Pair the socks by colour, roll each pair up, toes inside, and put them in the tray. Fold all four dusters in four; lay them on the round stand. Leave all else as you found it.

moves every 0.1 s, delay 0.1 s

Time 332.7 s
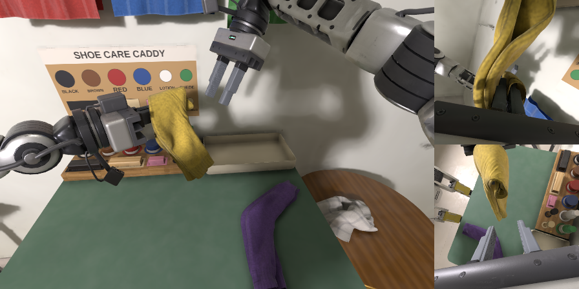C536 R498545354459587472442500582040e560517312 L481542342582500558443512581004e380536266 E492536

hold
hold
hold
hold
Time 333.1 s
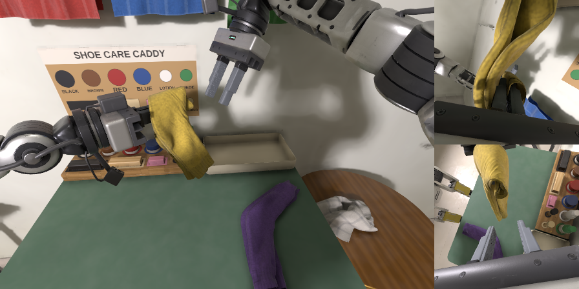C536 R498545354459587472442500582040e560517312 L481542342582500558443512581004e380536266 E492536

hold
L500500500494500495500
L500500500487500491500
L500500500481501486500
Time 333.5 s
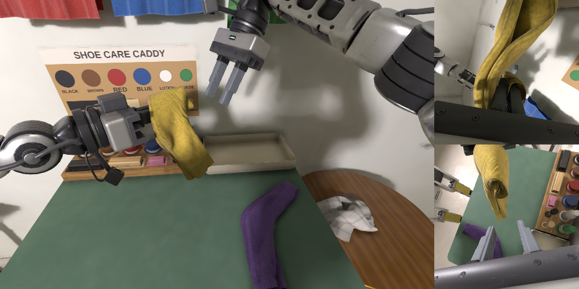C536 R498545354459587472442500582040e560517312 L481542342581500558443520580004e380537265 E492536

L500499500476500483500
L500500500474500481500
L500499500474500481500
L500501500473500481500
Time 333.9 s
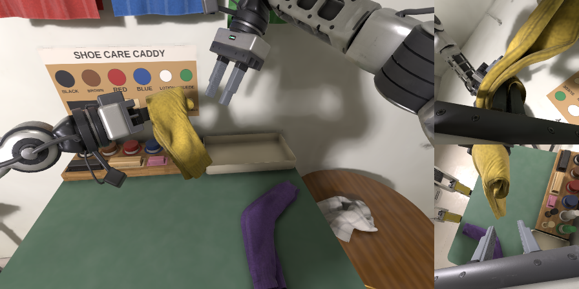C536 R498545354459587472442500582040e560517312 L481542342582500558454559566004e380541265 E492536

L500500500473500481500
L500500500474500481500
L500500500474500481500
L500500500474500481500
